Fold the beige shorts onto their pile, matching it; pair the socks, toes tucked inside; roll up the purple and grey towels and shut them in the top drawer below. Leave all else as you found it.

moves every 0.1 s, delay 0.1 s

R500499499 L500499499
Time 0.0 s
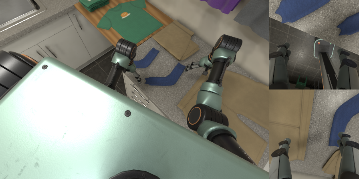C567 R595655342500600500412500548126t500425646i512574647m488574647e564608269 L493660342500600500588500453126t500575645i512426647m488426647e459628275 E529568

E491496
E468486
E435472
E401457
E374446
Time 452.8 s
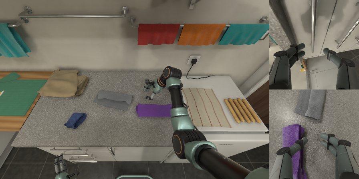C549 R521653375454588515499482598034t500474645i512525647m488526647e553616288 L394705288451521585500597476050t500534645i512467647m488467647e430621204 E500550

L499502506
L500502510502499500500t500495500i500505500m500505500
L500502512503500500500i500503499
L500503513503499500500t500488497i500510498m500510498
L500502513503499500500t500496499i500504499m500503499
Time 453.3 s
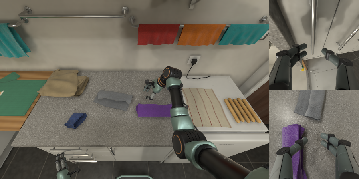C549 R521653375454588515499482598034t500474645i512525647m488526647e553616288 L393706293451518585500598479038t500528645i512473646m488472647e431624211 E500550

L500502512503499500500t500489497i500509498m500509498
L500502513503500500500t500505502i500496501m500497501
L500501514503500500500
L500501513503500500500t500507502
L500501510
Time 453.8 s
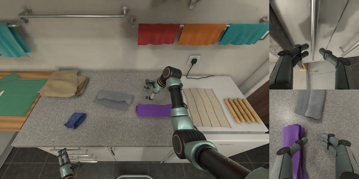C549 R522654375454588515499482598034t500474645i512525647m488526647e553616288 L393707300450513585500599485033t500526645i512475646m488475646e432627220 E500550

L500500506501500500500
L500499503
hold
hold
hold
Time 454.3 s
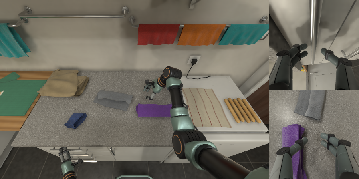C549 R522653375454588515499482598034t500474645i512525647m488526647e553616288 L393708303450512586500599486036t500527646i512474646m488474646e432628222 E500550

Lt500495500i500505500m500505500
hold
Lt500495500m500505500
Lt500495500i500505500m500505500
Lt500495500i500505500m500505500
Lt500495500m500505500
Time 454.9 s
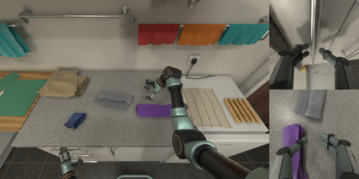C549 R522654375454588515499482598034t500474645i512525647m488526647e553616288 L393708303450512586500599486023t500520646i512480646m488481647e432628222 E500550

Lt500495500i500505500m500505500
Lt500495500i500505500m500505500
Lt500495500i500505500m500505500
Lt500495500i500505500m500501500
Lt500495500i500505500m500499500
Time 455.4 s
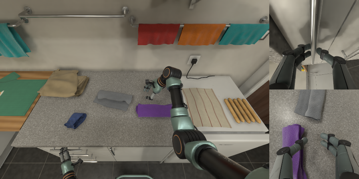C549 R521653375454588515499482598034t500474645i512525647m488526647e553616288 L393708303450512586500599486009t500513646i512487646m488486647e432628222 E500550

Lt500495500i500505500
Lt500495500i500505500
Li500505500
Lt500495497i500503498m500506498
Lt500488494i500507496m500512496
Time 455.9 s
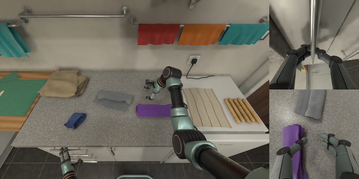C549 R522654375454588515499482598034t500474645i512525647m488526647e553616288 L393708303450512586500599486001t500507646i512494647m488485647e432628222 E500550

Lt500487492i500508495m500513495
Lt500486492i500508496m500512495
L501499498t500484491i500509496m500514494
Lt500482489i500511495m500516493
Lt500479487i500512493m500518491
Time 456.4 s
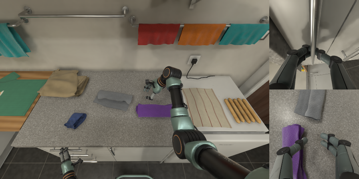C549 R522654375454588515499482598034t500474645i512525647m488526647e553616288 L393708303450512586500599486000t500505644i512498644m488487646e432628222 E500550

Lt500477485i500514492m500520490
Lt500475483i500515491m500522489
hold
hold
Lt500476484
Lm500520490
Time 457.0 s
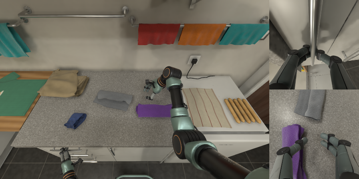C549 R522654375454588515499482598034t500474645i512525647m488526647e553616287 L393708303450512586500599486000t500503643i512500643m488491645e432628222 E500550

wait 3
Li500515492
hold
hold
L501498492
L501498489
L501499486
L501499483499499500500
L501498481
L501498480
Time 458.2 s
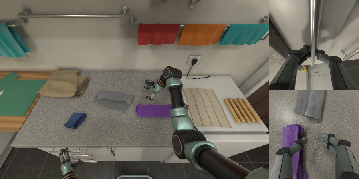C549 R522654374454588515499483598034t500474645i512525647m488526647e553616287 L393708300450512586499599485000t500503643i512500643m488491645e432627218 E500550

L501498482499500499500
L501499484498500500500
L501499487t500477485i500516491
L501499487m500515492
L501499488
